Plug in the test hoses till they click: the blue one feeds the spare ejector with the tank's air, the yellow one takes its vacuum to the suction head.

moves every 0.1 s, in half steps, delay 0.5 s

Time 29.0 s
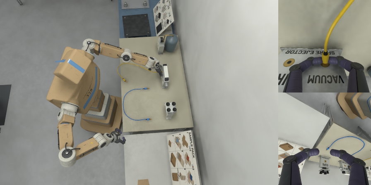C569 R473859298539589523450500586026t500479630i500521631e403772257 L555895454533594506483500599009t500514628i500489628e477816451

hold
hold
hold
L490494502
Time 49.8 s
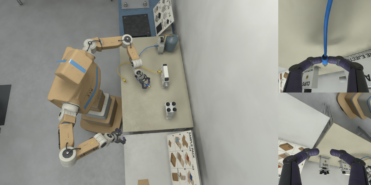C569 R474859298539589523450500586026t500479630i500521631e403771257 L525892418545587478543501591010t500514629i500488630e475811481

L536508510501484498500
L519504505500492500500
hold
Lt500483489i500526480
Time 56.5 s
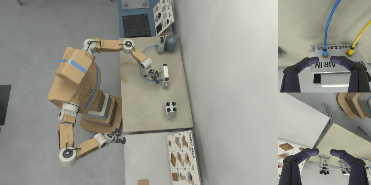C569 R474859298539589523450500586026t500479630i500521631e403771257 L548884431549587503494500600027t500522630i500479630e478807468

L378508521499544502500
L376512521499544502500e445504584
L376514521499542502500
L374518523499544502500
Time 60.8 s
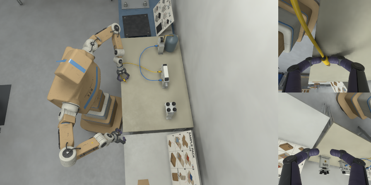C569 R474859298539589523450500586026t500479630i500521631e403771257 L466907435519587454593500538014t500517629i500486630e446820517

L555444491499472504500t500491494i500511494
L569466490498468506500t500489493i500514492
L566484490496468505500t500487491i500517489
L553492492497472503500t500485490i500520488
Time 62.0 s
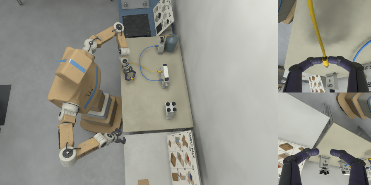C569 R474859298539589523450500586026t500479630i500521631e403771257 L486892433530587460573506568010t500515629i500489628e455813512

B505486478
B509474460
B512465446
B514460439
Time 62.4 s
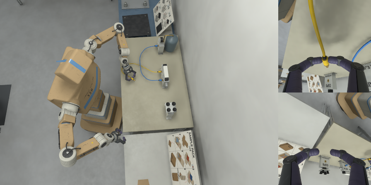C569 R474859298539589523450500586026t500479630i500521631e403771257 L486892432531587461571506570011t500515629i500488629e455813512

B514459438
B512465446
B509474459
B504487480
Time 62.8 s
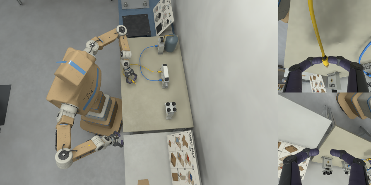C569 R469858289540589520455501589026t500479630i500521631e396771251 L490892422528586459575506565010t500515629i500488629e463813502

hold
hold
hold
hold
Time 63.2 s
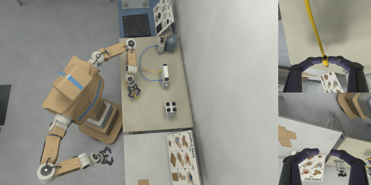C569 R452859258543589513471500596026t500479630i500521631e374771235 L495892386521587455585506552010t500515629i500488629e483813471

hold
hold
hold
hold
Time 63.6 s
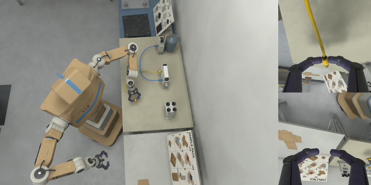C569 R448858254544589511474500597026t500479630i500521631e369771232 L495892380520587454587506549010t500515629i500488629e486813465

hold
hold
L505496497499490502500
L516496490497476503500
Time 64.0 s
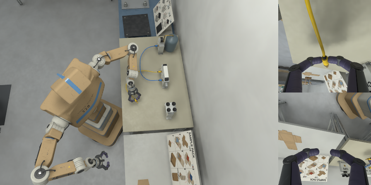C569 R448859253544589512474500597026t500479630i500521631e369771232 L495892379520587454587506549010t500515629i500488629e486813464

L535496480496462505500
L554496470494454508500
L569494461494450508500t500489493i500514494
L574492458492448506500
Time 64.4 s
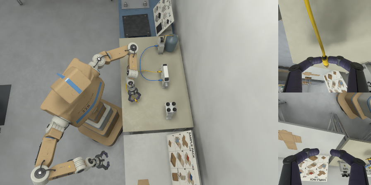C569 R448859253544589512474500597026t500479630i500521631e369771232 L495892380520587454587506549010t500515629i500488629e486813464

L577492458492450504500t500487491i500517491
L577494458492452504500t500485490i500520488
L581494459492450504500t500483488i500522486e520500423
L582496461493452502500t500482487i500525484
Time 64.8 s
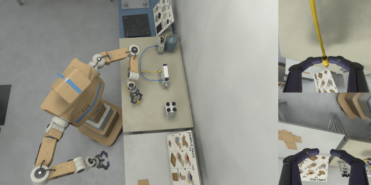C569 R448859253544589512474500597026t500479630i500521631e369771232 L503892376527586457573511568010t500515629i500488629e489814459

L586500465492452501500t500481485i500527481
L588504469490454499500
L579506480493460499500
L567506488494468498500
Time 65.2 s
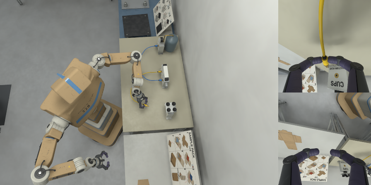C569 R448859253544589512474500597026t500479630i500521631e369771232 L520891367537586464543518588010t500514629i500488630e494816445

L554506495494476498500
L538506501497486497500
L520504504500492497500
Lt500482486i500525483
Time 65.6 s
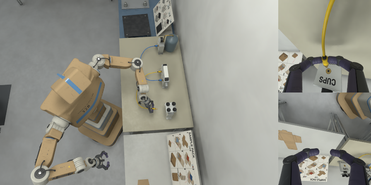C569 R448859253544589512474500597026t500479630i500521631e369771232 L538892359546585474511524596009t500514629i500488629e496817430

Lt500484488i500523486
Lt500487491i500518491
Lt500490493i500513494
Lt500491493i500512494
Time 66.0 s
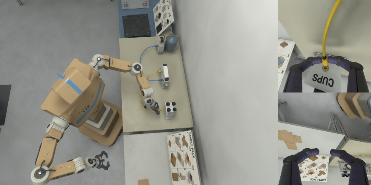C569 R448859253544589512474500597026t500479630i500521631e369771232 L550894357551584480493527596009t500514629i500488629e495818421

L499496504
hold
hold
L497498503
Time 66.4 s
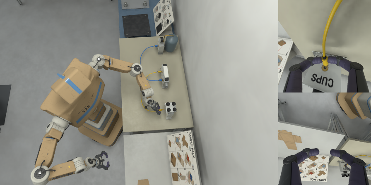C569 R448859253544589512474500597026t500479630i500521631e369771232 L551894357552583481492527596009t500514629i500488630e495819421

hold
hold
L503496503499508504500
L508498499498514509500
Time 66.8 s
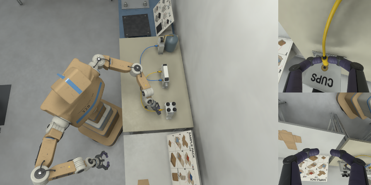C569 R448859253544589512474500597026t500479630i500521631e369771232 L551894357552583480492527596010t500515629i500488630e495818421

L511498499499516510500t500489493i500514493
L511498499499516510500t500490494i500513494
L512496502
L513496503499504502500
L513496503
L513496503
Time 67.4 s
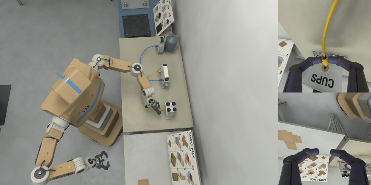C569 R448859253544589512474500597026t500479630i500521631e369771232 L552894357548585478496527596010t500515629i500488630e495818421

L515496504
L516498506
L519496505t500489493i500514493
L522496505t500487492i500517490
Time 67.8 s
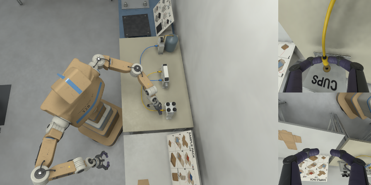C569 R448859253544589512474500597026t500479630i500521631e369771232 L555894357543587474502528596010t500515629i500488630e495817418

L522496505t500485490i500520488
L528496507t500484489i500522486
L526496506t500483489i500525482
L523496506t500481488i500527480
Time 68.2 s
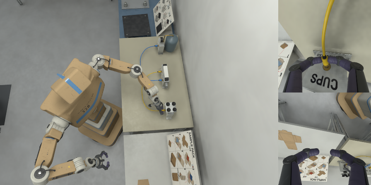C569 R448859253544589512474500597026t500479630i500521631e369771232 L558895357542587474503528596010t500514629i500488630e495816416

hold
Li500527481
hold
hold
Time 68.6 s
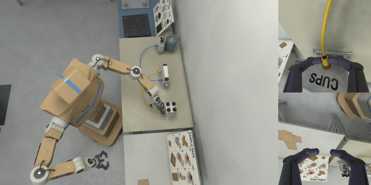C569 R447859253544589512474500597026t500479630i500521631e369771232 L560895357542587474503527596009t500514629i500488629e495816413

L507496504
L497494503
L492496504
L492496504
L492496504
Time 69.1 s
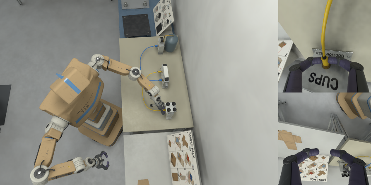C569 R448859253544589512474500597026t500479630i500521631e370771232 L561895357542587474503527596009t500514628i500488628e494816411

hold
L493496502t500483488i500525482
Lt500481487i500528479
Lt500485491i500522486
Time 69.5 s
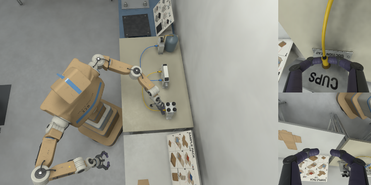C569 R449859253543589512474500597026t500479630i500521631e370771232 L560895357543587474502527596009t500514629i500488628e495816414

L497498503t500495497i500509496
L500498503t500501500i500499500
Lt500503500i500497500
L497496503t500505500i500496500
L488484505t500507500i500492501
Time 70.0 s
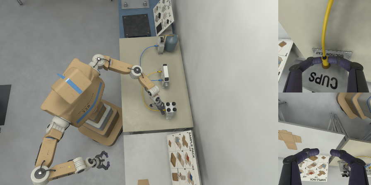C569 R448859253544589512474500597026t500479630i500521631e369771232 L560894357543587474502528596009t500514629i500488629e495816415

L477466512
L468444520t500514502i500484502e511468546
L462428523
L460422526t500508501
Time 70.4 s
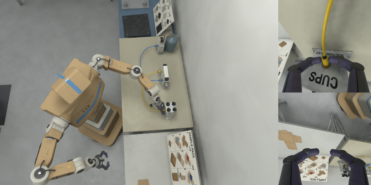C569 R448859253544589512474500597026t500479630i500521631e369771232 L560894357543587474502528596014t500517630i500486629e495816414

L460422526
L462426523
L466430521
L472444518
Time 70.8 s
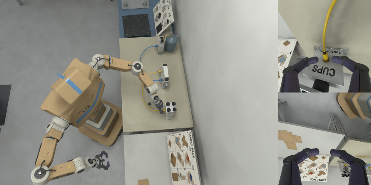C569 R448859253544589512474500597026t500479630i500521631e369771232 L556886359543586474502528596039t500529631i500474631e497813421

L477456515
L486476507
L495490503
hold
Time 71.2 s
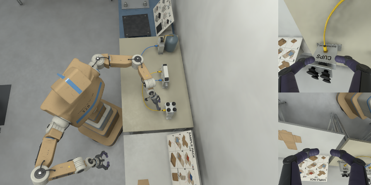C569 R448859253544589512474500597026t500479630i500521631e369771232 L548871364543586474502528596050t500534631i500468632e498806431

hold
hold
hold
hold
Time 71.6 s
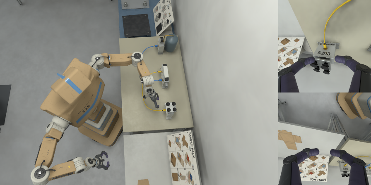C569 R448859253544589512474500597026t500479630i500521631e369771232 L545864366543586474502528596050t500534631i500468632e498802435

hold
hold
hold
hold
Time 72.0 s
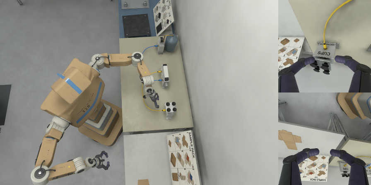C569 R448859253544589512474500597026t500479630i500521631e369771232 L545864366543587474502528596050t500534631i500468632e498802435

hold
hold
hold
hold
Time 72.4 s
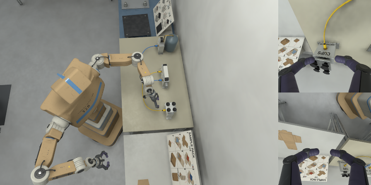C569 R448859253544589512474500597026t500479630i500521631e369771232 L545864366543587474502528596050t500534631i500468632e498801435

done
